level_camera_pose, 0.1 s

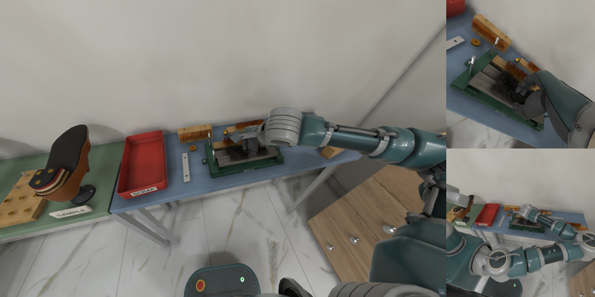R 92 411 353, -1 100 0, -23 0 97, 23, tips 15 28 124, 23 67 125, 7 67 125, -10 40 60, -21 40 55. Base. Camera 1297, 0 75 66, 100 0 0
R523603338499600500477500597023t500500500i500500500m500500500r500500500l500500500 B500500500

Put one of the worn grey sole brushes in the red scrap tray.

R523593338499600500477500597008t501515496i499492498m499492498r500501497l500500499
